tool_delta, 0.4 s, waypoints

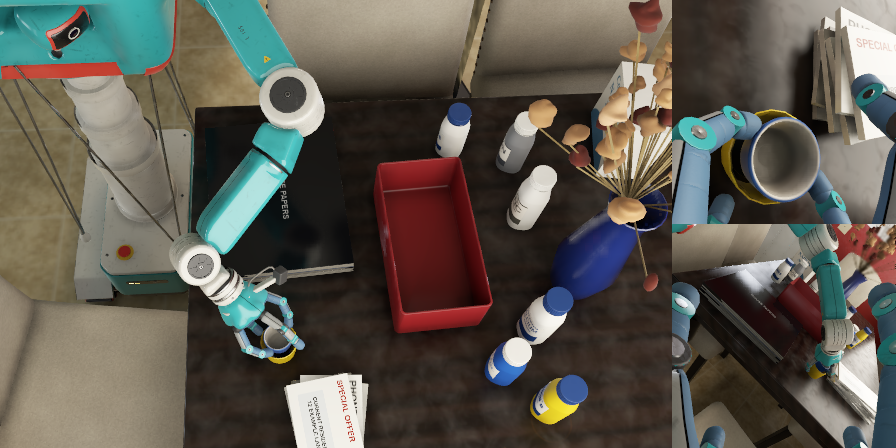R -588 907 480, 91 24 33, 32 9 -94, 126, tips 0 -73 123, 72 0 123, 0 72 123, -72 0 123. L -76 1156 351, 58 73 -36, 62 -68 -40, 109, tips 0 61 123, 28 0 123, 0 -61 124, -29 0 124. Camera 1219, 2 90 44, 100 -2 0

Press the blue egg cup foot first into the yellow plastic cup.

R500500500 L500497503500499501501t500500500i484500494m500500500r516500494
